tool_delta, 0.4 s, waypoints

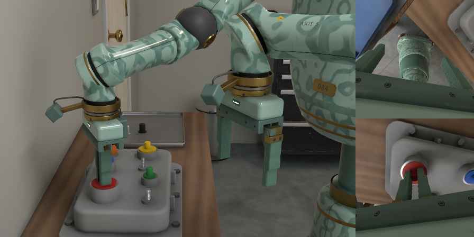R -136 420 880, -1 100 0, -41 0 91, 12. L 113 335 753, 0 100 0, -49 0 87, 110. Base. Camera 525, 0 33 95, 100 -1 0

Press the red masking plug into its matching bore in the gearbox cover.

R499500502500500500514 L500500500 B500500500
